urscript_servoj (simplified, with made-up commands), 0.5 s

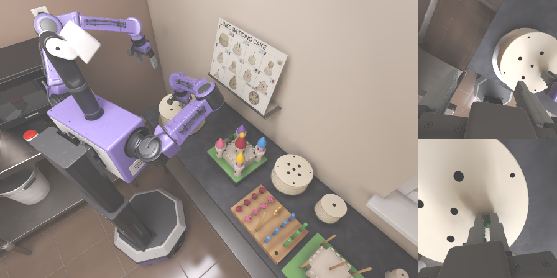R joints 110 19 60 95 -57 -75 87, 504 -37 146, 10 1 -100, 7 -100 0, 12. L joints 158 20 24 98 -11 -75 50, 522 200 353, 14 0 -99, 1 -100 0, 94. Torso joints 765. Base. Camera -213 -673 1073, 51 34 -79, 54 -84 -2
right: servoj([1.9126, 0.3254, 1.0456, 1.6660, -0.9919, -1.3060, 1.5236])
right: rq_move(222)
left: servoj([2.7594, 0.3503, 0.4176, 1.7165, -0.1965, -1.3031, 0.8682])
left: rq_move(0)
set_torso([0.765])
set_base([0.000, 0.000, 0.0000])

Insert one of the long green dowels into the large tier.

right: servoj([1.8921, 0.3228, 1.0412, 1.6620, -1.0186, -1.2903, 1.5256])
right: rq_move(254)
left: servoj([2.7576, 0.3503, 0.4170, 1.7179, -0.1987, -1.2999, 0.8676])
set_torso([0.766])
set_base([0.000, 0.000, -0.0002])
